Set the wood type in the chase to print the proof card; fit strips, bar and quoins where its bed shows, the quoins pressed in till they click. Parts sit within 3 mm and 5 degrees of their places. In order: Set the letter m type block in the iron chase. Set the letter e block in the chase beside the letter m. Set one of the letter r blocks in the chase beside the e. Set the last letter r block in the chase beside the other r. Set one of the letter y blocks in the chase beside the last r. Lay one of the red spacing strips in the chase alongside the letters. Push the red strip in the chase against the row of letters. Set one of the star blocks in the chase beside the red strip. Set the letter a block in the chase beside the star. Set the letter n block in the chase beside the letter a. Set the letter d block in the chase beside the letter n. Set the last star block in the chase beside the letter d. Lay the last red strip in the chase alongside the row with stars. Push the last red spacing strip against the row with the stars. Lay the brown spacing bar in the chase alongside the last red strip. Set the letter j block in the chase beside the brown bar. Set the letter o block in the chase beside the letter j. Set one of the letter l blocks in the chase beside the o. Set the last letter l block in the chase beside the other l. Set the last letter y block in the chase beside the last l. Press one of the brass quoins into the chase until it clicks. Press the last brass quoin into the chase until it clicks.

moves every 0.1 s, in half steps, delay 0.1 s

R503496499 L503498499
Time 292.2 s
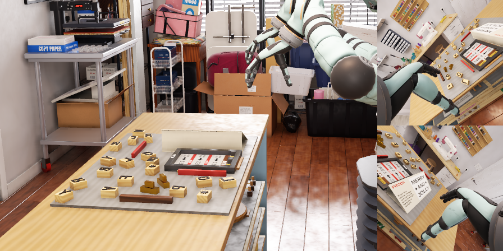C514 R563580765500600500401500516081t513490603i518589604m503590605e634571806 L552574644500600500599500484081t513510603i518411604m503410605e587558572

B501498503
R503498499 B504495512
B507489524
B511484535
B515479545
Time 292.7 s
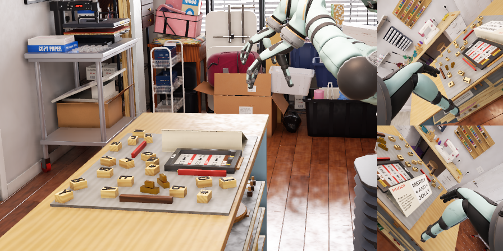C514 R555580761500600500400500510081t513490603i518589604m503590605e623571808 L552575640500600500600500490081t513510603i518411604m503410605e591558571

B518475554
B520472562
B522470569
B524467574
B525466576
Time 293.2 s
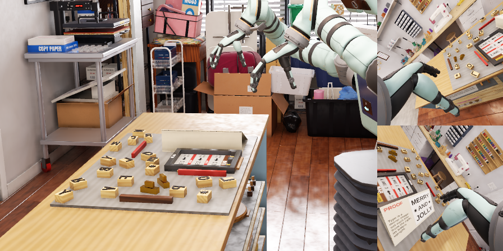C514 R528580748500600500401500485081t513490603i518589604m503590605e582571810 L554574630500600500599500515081t513510603i518411604m503410605e609558572

B525466576
B525467575
B524468572
B522470567
B519473560
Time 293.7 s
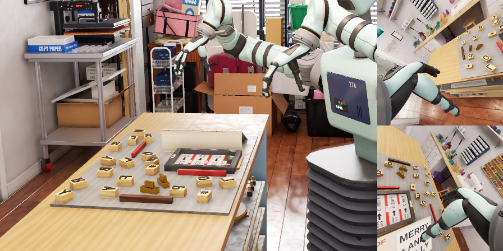C514 R501581725500600500409500458081t513490603i518589604m503590605e536571799 L559575619500600500591500542081t513510603i518411604m503410605e628558578

B517477551
B514481542
B510486532
B506491520
B502496509
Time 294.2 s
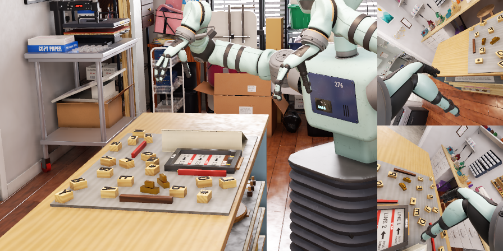C514 R489581710500600500416500445081t513490603i518589604m503590605e514571788 L562575613500600500584500555081t513510603i518411604m503410605e638558583

hold
L506496500
hold
hold
hold
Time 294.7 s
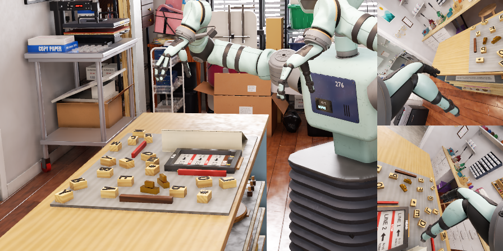C514 R490580709500600500416500445081t513490603i518589604m503590605e514571788 L563574613500600500584500555081t513510603i518411604m503410605e638558583

hold
hold
hold
R493504508500486500500t500505501i500495501m500495500
R478516519500468500500t500510501i500490501m500489500
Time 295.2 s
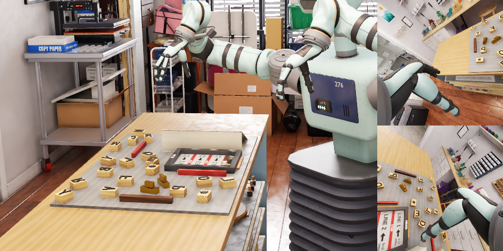C514 R489581710500600500419500442081t513491604i518588605m503589605e514572789 L563574613500600500584500555081t513510603i518411604m503410605e638558583

R448544540500446500500t500511501i500488501m500488500
R420572563500428500500t500512500i500489500m500488500e511598528
R400602579499424502500t500506501i500497500m500499500e504618506
R391624586499430502500t501524498i500486499m500493499e498612482
R389636586501454503500t500502500i500498500m500497500e495592468
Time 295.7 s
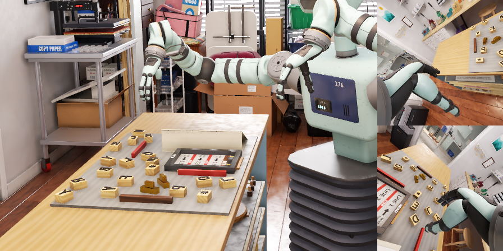C514 R466603727501600499467499405053t513508605i518572606m503576605e516597793 L563574613500600500584500555081t513510603i518411604m503410605e638558583

R391636582503478503500t501517497i500489499m500492499e493568458
R399624577t500491500i500504500m500499500
R414604567m500501500
R441568546504500501500
R470534523
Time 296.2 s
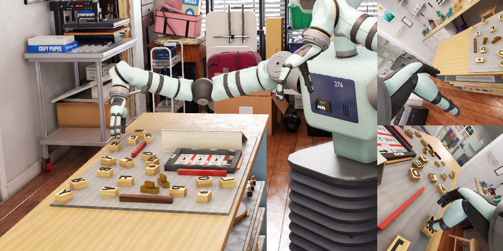C514 R441635746501600498477499403051t513508605i518571605m503572605e513607781 L563574613500600500584500555081t513510603i518411604m503410605e638558583

R489508506
hold
R503494497
hold
hold
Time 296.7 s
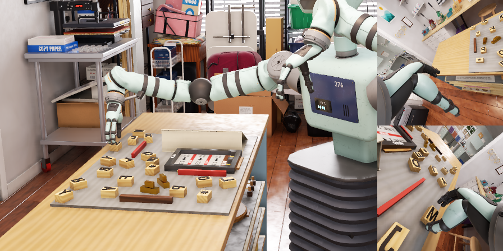C514 R439637747500600500477500403053t513506605i518572605m503572605e512606780 L563574613500600500584500555081t513510603i518411604m503410605e638558583

hold
R504494500
R504490500
hold
hold
hold
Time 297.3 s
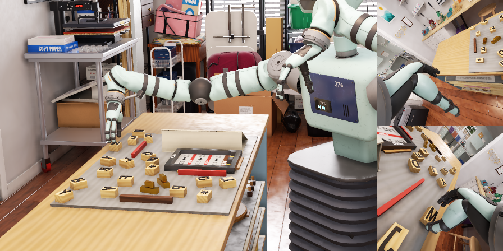C514 R439636747500600500477500403053t513506605i518572605m503572605e512606780 L563574613500600500584500555081t513510603i518411604m503410605e638558583

R503512499t500504500i500496500m500496500
R503526499t500505500i500495500m500495500
R504522501i500495500m500495500
R504510501t500504500i500495500m500495500
R504502500t500504500i500495500m500495500
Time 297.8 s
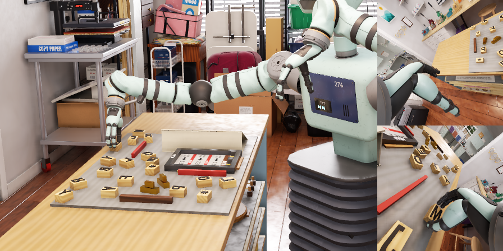C514 R439641747500600500477500403042t513511605i518566605m503567605e513608780 L563574613500600500584500555081t513510603i518411604m503410605e638558583

Rt500504500i500495500m500495500
Rt500504500i500495500m500496500
R502498501t499500500i500499500m500501500
Rt500505499i500498499m500500499
R503494499500502500500t500509499i500495499m500498500
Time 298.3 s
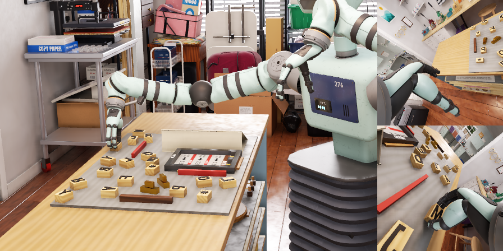C514 R439641747500600500477500403038t513513605i518563605m504564605e513609779 L563574613500600500584500555081t513510603i518411604m503410605e638558583

R504486500500510500500t501512498i500493499m500497500
R504474501500524500500
R504444501500554500500t501511498i500492499m500495499
R507418498500582500500
R525408490499598502500e527474564
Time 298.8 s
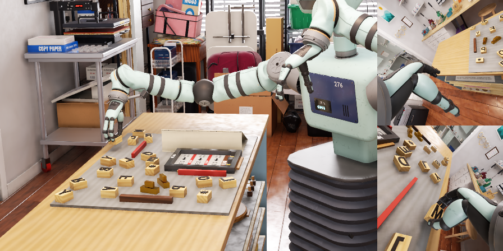C514 R439630747500600501441501419036t513514604i518562605m503563605e517607790 L563574613500600500584500555081t513510603i518411604m503410605e638558583

R547414480499604502500e523460556
R579440462498604499500e519450546
R608470450498600499500
R622488445498588499500
R628496442498574499500
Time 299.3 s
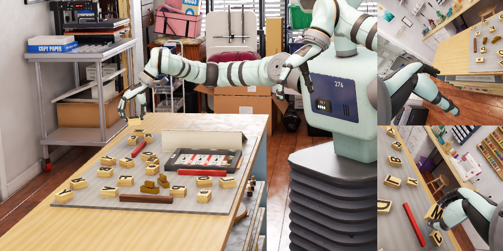C514 R462618737499600501400499500035t513514604i518562605m503563605e521593801 L563574613500600500584500555081t513510603i518411604m503410605e638558583

R629506443498546499500
R631520446499520497500
R623544449
R609564452
R576554465
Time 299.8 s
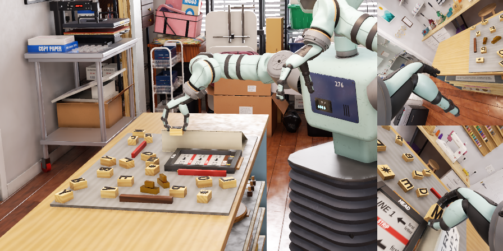C514 R495628723499600500402499522035t513514604i518562605m503563605e515588793 L563574613500600500584500555081t513510603i518411604m503410605e638558583

R542532480
R520514493501500498500
R507504498e496496494
hold
hold
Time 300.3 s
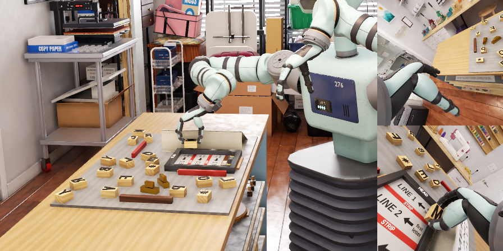C514 R501633720500600500402500522035t513514604i518562605m503563605e513589789 L563574613500600500584500555081t513510603i518411604m503410605e638558583

R503496499
hold
R502498501
R500504500502500501500
R500512500506502502500
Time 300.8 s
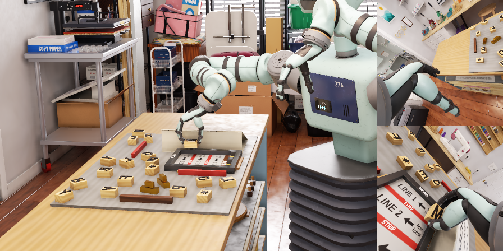C514 R500633720500600501402500522035t513514604i518562605m503563605e513589789 L563574613500600500584500555081t513510603i518411604m503410605e638558583

R500516500
R499516502t502512498i499492498
R503516503
R503514503
R502510505
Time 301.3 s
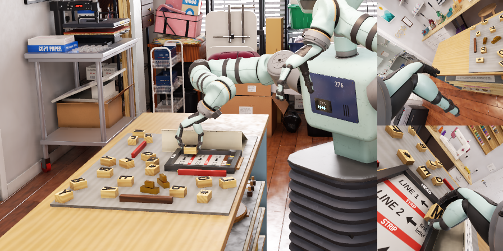C514 R500639721499600503403498522035t514514604i518562605m503562605e513592788 L563574613500600500584500555081t513510603i518411604m503410605e638558583

R503504503
hold
R502498501
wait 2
Rt500511499
hold
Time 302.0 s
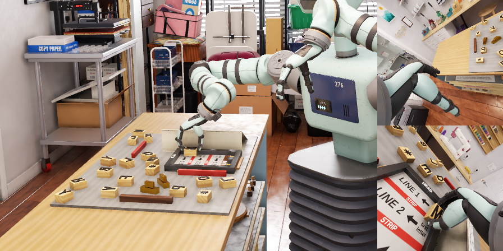C514 R500640721499600503403498522035t514514604i518562605m503562605e513593788 L563574613500600500584500555081t513510603i518411604m503410605e638558583

R501498503
hold
R503498503
hold
hold
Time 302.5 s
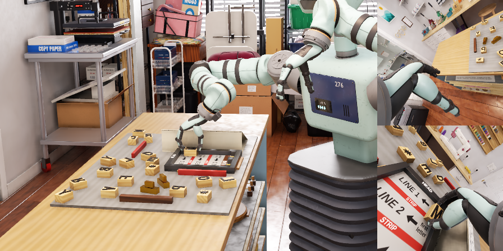C514 R500640721499600503403498522035t514513605i518561605m503562605e513593789 L563575613500600500584500555081t513510603i518411604m503410605e638558583

hold
Rt499512498i500493499e497486497
Re494462493
Re494450489
Re495452492
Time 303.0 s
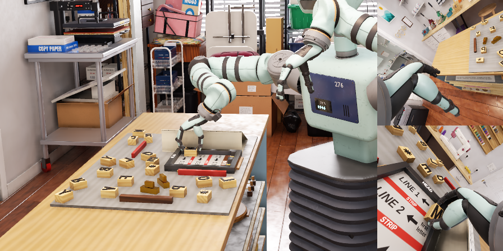C514 R500640721499600503403498522035t513514605i518562605m504562605e512586788 L563574613500600500584500555081t513510603i518411604m503410605e638558583

Re496456488
Re497468490
hold
hold
hold
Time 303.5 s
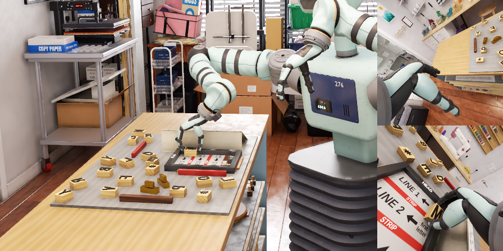C514 R500640721499600503403498522035t513514605i518562605m504562605e512579787 L563575613500600500584500555081t513510603i518411604m503410605e638558583

R501498503t500508499i499495499m500497499
Rt500502500i500499500m500499500
Rt500499500i500501500m500501500
Rt500499500i500502500m500502500
R502488501t500498500i500502500m500503500
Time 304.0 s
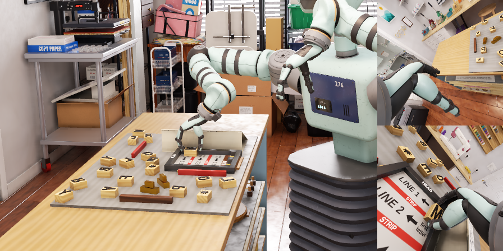C514 R500640721499600503403498522039t513512605i518563605m504563605e512579787 L563574613500600500584500555081t513510603i518411604m503410605e638558583

R504472495500496500500t500498500i500503500m500503500
R509442478500484500500t500494500i500507500m500507500
R514418454500468500500i500508500m500507500
R522422423500444500500t499497500
R529440393498422499500
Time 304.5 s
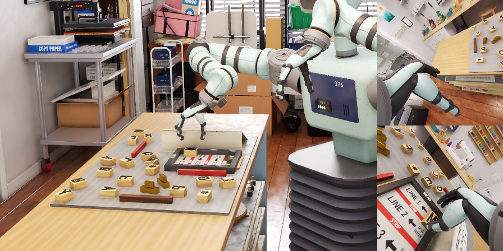C514 R503625711498600503400499497052t513507605i518571605m503571605e511574783 L563574613500600500584500555081t513510603i518411604m503410605e638558583

R532466375499408497500
R535488366499400497500
R537496362496398499500
R537498362496398499500
R537498362496398499500
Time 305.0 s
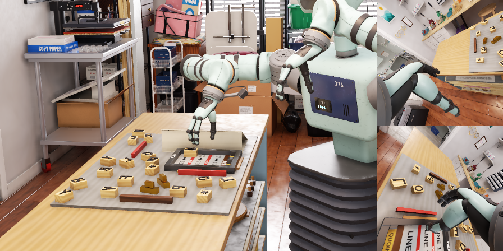C514 R512621674499600502442501419053t513506605i518572605m503572605e505587764 L563575613500600500584500555081t513510603i518411604m503410605e638558583

R537498362496398499500
R536500364496400499500
R534500369496404499500
R530500389496418499500
R524498415498438499500
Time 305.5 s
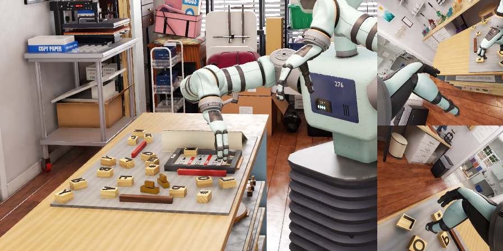C514 R521621639500600501528501404053t513506605i518572605m503572605e508595731 L563575613500600500584500555081t513510603i518411604m503410605e638558583

R515498450498462499500
R509500478497482501500
R504500495497492501500
hold
hold
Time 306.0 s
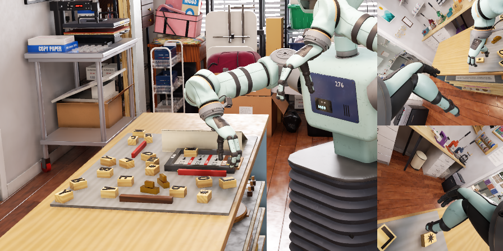C514 R523621631500600500546500411053t513506605i518572605m503572605e512596721 L563574613500600500584500555081t513510603i518411604m503410605e638558583

hold
hold
R501496503
R499496504
hold
R500496504
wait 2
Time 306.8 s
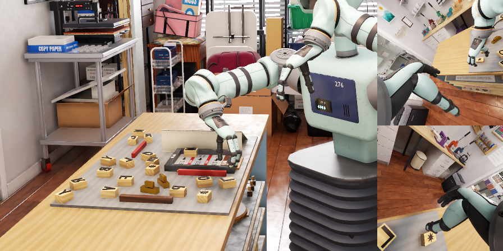C514 R523621632500600500546500411053t513506605i518572605m503572605e512596722 L563575613500600500584500555081t513510603i518411604m503410605e638558583

hold
B501501494
B504504484
B507507473
B510509462
B513511452
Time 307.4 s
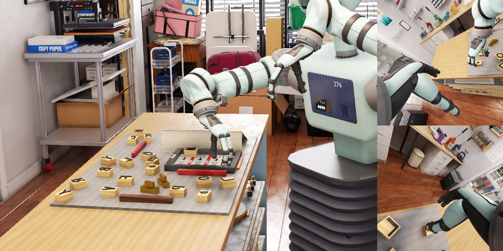C514 R516621637500600500539500408053t513506605i518572605m503572605e512596727 L555574615500600500588500548081t513510603i518411604m503410605e627558579

B515514444
B517515437
B519516430
B520517426
B521518424
